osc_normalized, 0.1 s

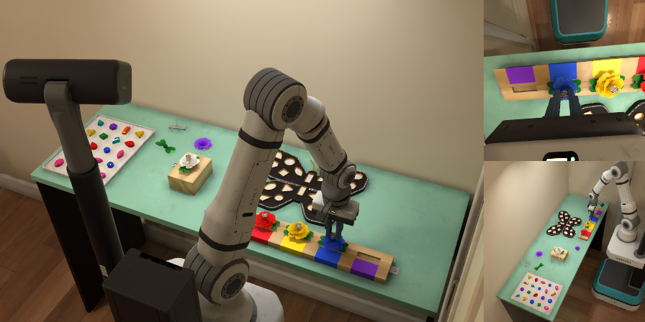R 412 -151 73, 0 0 -100, 0 100 0, 15. Base. Camera -612 -449 1267, 66 36 -66, 44 -90 -5

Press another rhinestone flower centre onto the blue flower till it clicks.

[0.001, -0.002, -0.011, 0.000, 0.000, 0.000, 0.87, 0.000, 0.000, 0.000]
